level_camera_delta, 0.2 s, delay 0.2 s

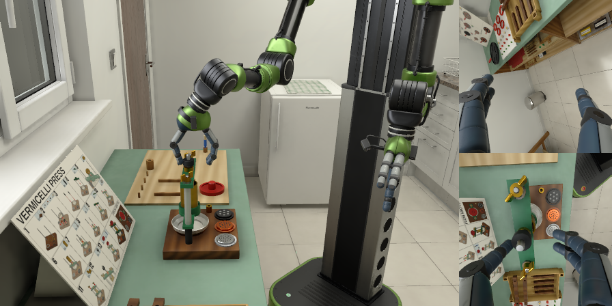R -88 428 1030, 3 100 1, 100 -3 7, 62, tips 0 -44 146, 12 35 147, -12 36 146. L 364 426 819, -34 70 -63, 33 71 62, 126, tips 0 75 145, 12 -74 147, -12 -74 147. Base. Camera 683, 0 37 93, 100 -1 0

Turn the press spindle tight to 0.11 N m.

R503501517500500500483t500511499i500500500m500500500 L500500500500500500500m500499500 B500500500
